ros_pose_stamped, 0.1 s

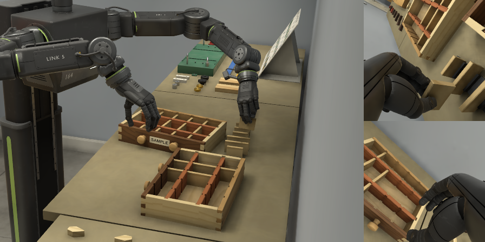R 522 -254 218, 0 0 -100, 96 27 0, 39, tips 13 14 104, 18 65 106, 3 65 105, -10 65 103, -23 67 91. L 636 174 115, 28 6 -96, -22 98 0, 3, tips 13 -30 104, 19 -46 105, 6 -45 105, -8 -33 49, -18 -33 44. Base. Camera 1194 -1267 720, -45 81 -38, 87 50 4
right_pose: {position: {x: 0.5222, y: -0.2538, z: 0.2176}, orientation: {x: -0.603, y: -0.798, z: -0.002, w: 0.001}}
right_gripper: {position: 0.0386}
right_thumb: {thumb_x: 0.0125, thumb_y: 0.0136, thumb_z: 0.1043}
right_index: {index_x: 0.0178, index_y: 0.0648, index_z: 0.1056}
right_middle: {middle_x: 0.0029, middle_y: 0.0650, middle_z: 0.1054}
right_ring: {ring_x: -0.0105, ring_y: 0.0655, ring_z: 0.1026}
right_little: {little_x: -0.0230, little_y: 0.0671, little_z: 0.0913}
left_pose: {position: {x: 0.6362, y: 0.1742, z: 0.1151}, orientation: {x: -0.108, y: 0.983, z: 0.014, w: 0.146}}
left_gripper: {position: 0.0032}
left_thumb: {thumb_x: 0.0131, thumb_y: -0.0298, thumb_z: 0.1039}
left_index: {index_x: 0.0194, index_y: -0.0460, index_z: 0.1049}
left_middle: {middle_x: 0.0062, middle_y: -0.0451, middle_z: 0.1053}
left_ring: {ring_x: -0.0081, ring_y: -0.0334, ring_z: 0.0493}
left_little: {little_x: -0.0178, little_y: -0.0332, little_z: 0.0444}
base: {forward: 0.0000, left: 0.0000, turn_left: 0.000}

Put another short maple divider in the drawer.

right_pose: {position: {x: 0.5224, y: -0.2542, z: 0.2174}, orientation: {x: -0.603, y: -0.798, z: -0.002, w: 0.001}}
right_thumb: {thumb_x: 0.0124, thumb_y: 0.0138, thumb_z: 0.1043}
right_index: {index_x: 0.0178, index_y: 0.0651, index_z: 0.1056}
right_middle: {middle_x: 0.0029, middle_y: 0.0641, middle_z: 0.1054}
right_ring: {ring_x: -0.0104, ring_y: 0.0655, ring_z: 0.1025}
left_pose: {position: {x: 0.6559, y: 0.1286, z: 0.1133}, orientation: {x: -0.102, y: 0.984, z: 0.013, w: 0.144}}
left_gripper: {position: 0.0000}
left_thumb: {thumb_x: 0.0144, thumb_y: -0.0437, thumb_z: 0.0987}
left_index: {index_x: 0.0184, index_y: -0.0400, index_z: 0.1029}
left_middle: {middle_x: 0.0051, middle_y: -0.0380, middle_z: 0.1019}
left_ring: {ring_x: -0.0082, ring_y: -0.0340, ring_z: 0.0484}
left_little: {little_x: -0.0178, little_y: -0.0342, little_z: 0.0436}
base: {forward: 0.0001, left: -0.0001, turn_left: 0.000}
